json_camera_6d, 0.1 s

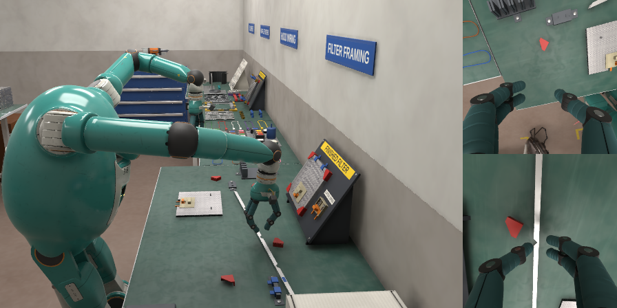R 92 221 1338, -8 96 29, -95 1 -30, 20, tips 0 -19 146, 12 18 146, -12 18 146. L -150 -87 1849, -1 95 30, -23 29 -93, 46, tips 0 32 145, 12 -31 147, -12 -31 147. Base. Camera 676, 0 -95 -30
{"right": {"position": [0.092, 0.221, 1.338], "rotation": [0.291, 0.295, -0.910, -0.954, 0.013, -0.300], "gripper": 0.020, "thumb": [0.000, -0.019, 0.146], "index": [0.012, 0.018, 0.146], "middle": [-0.012, 0.018, 0.146]}, "left": {"position": [-0.150, -0.087, 1.849], "rotation": [0.973, 0.079, -0.218, -0.231, 0.292, -0.928], "gripper": 0.046, "thumb": [0.000, 0.032, 0.145], "index": [0.012, -0.031, 0.147], "middle": [-0.012, -0.031, 0.147]}, "base": [0.000, 0.000, 0.000]}

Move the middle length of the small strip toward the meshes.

{"right": {"position": [0.097, 0.220, 1.344], "rotation": [0.208, 0.301, -0.931, -0.975, -0.013, -0.222], "gripper": 0.020, "thumb": [0.000, -0.019, 0.146], "index": [0.012, 0.018, 0.146], "middle": [-0.012, 0.018, 0.146]}, "left": {"position": [-0.150, -0.087, 1.849], "rotation": [0.973, 0.079, -0.217, -0.231, 0.292, -0.928], "gripper": 0.046, "thumb": [0.000, 0.032, 0.145], "index": [0.012, -0.031, 0.147], "middle": [-0.012, -0.031, 0.147]}, "base": [0.000, 0.000, 0.000]}
